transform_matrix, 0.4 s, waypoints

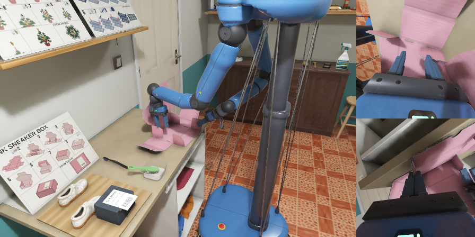R 326 -99 43, 78 11 -62, 13 94 33, 6. L 492 91 97, -18 1 -98, 98 -6 -18, 49. Base. Camera -153 1226 807, 38 -80 -46, -91 -41 -3
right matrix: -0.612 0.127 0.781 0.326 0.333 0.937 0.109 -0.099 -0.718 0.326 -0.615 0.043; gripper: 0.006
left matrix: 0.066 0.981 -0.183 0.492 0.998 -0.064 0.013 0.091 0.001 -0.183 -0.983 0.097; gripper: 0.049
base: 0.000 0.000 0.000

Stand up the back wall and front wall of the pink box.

right matrix: -0.627 0.094 0.774 0.329 0.246 0.966 0.081 -0.104 -0.740 0.241 -0.629 0.044; gripper: 0.000
left matrix: 0.052 0.980 -0.193 0.487 0.999 -0.051 0.009 0.093 -0.001 -0.194 -0.981 0.095
